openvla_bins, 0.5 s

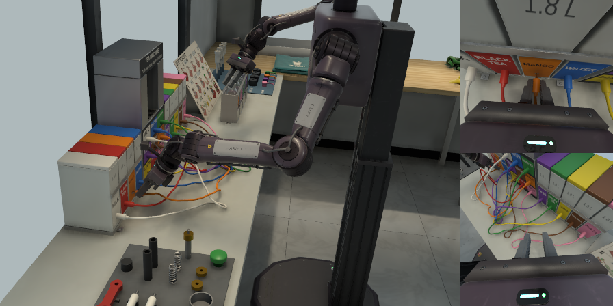R -7 -279 1963, -54 83 -9, -66 -36 66, 24. L -279 122 1540, -64 65 42, 15 -43 89, 14. Base. Camera 1620, 5 -90 -44

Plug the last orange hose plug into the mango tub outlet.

130 128 128 128 128 128 56 109 125 130 128 125 135 0 128 128 128
